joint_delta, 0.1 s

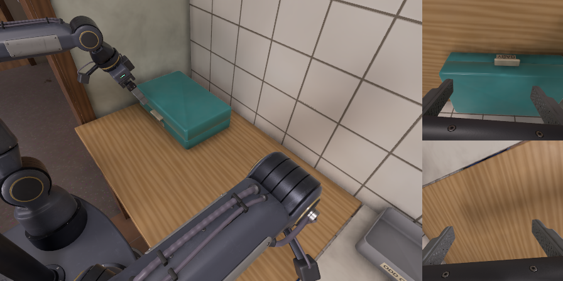R joints -21 -12 -26 97 -22 77 -74, 365 -362 211, 25 3 -97, -90 38 -22, 110. L joints -3 -1 12 98 -21 64 6, 445 216 219, 40 -8 -91, 18 98 -1, 110. Torso joints 405. Base. Camera 125 -417 670, 52 48 -71, 70 -72 3

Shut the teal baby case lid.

done
